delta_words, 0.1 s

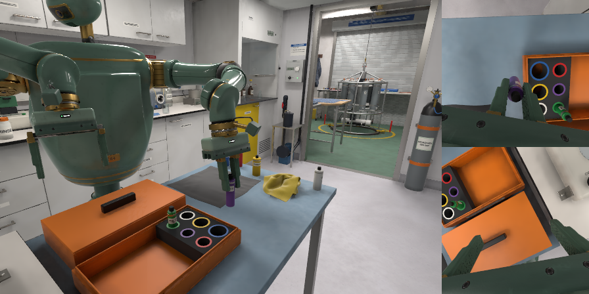R -315 193 494, 20 94 -27, -80 -1 -60, 110. L 24 259 545, 13 98 -16, -81 1 -59, 21. Base. Camera 391, 0 29 96, 100 0 0

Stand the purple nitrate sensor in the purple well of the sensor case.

R right 0 L left 46 near 28 tipaway 0 close 5 B500500500
